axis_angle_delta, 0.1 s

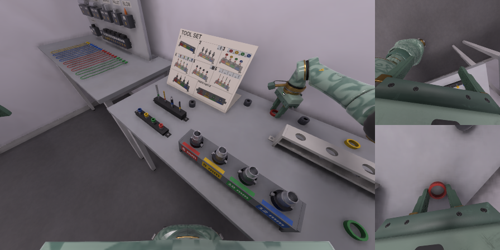R 616 -436 875, 0 1 -100, 100 -2 0, 41. L 312 401 1113, 0 1 -100, 98 19 0, 110. Base. Head 0 50. Camera 170 0 1305, 64 0 -76, 0 -100 0

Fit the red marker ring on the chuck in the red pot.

right position: -0.1 0.0 0.0; rotation: -0.12 -0.01 -0.99 0.4; gripper: 3.1
left position: 0.0 0.0 0.0
base: 0.0 0.0 0.0
